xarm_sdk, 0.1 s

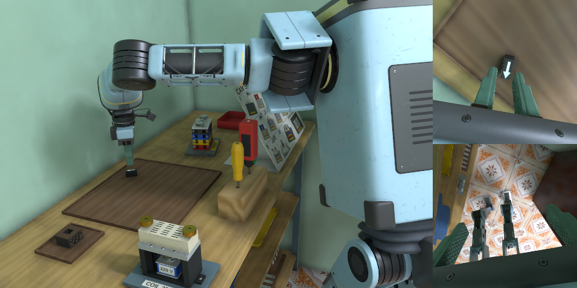R 330 -157 301, 0 0 -100, 0 -100 0, 110. L 402 637 62, 0 0 -100, -100 -1 0, 23. Base. Camera -723 545 572, 91 -15 -39, -18 -98 -4
right.set_servo_cartesian([329.9, -156.6, 300.7, -180.0, -0.3, 0.0])
right.set_gripper_position(850)
left.set_servo_cartesian([401.8, 637.3, 61.8, -179.9, 0.1, -89.5])
left.set_gripper_position(178)
base.move(0.0, 0.0, 0.0)

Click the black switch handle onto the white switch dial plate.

right.set_servo_cartesian([330.0, -156.8, 300.6, -180.0, -0.3, 0.0])
left.set_servo_cartesian([399.7, 642.0, 49.8, -179.9, 0.9, -88.2])
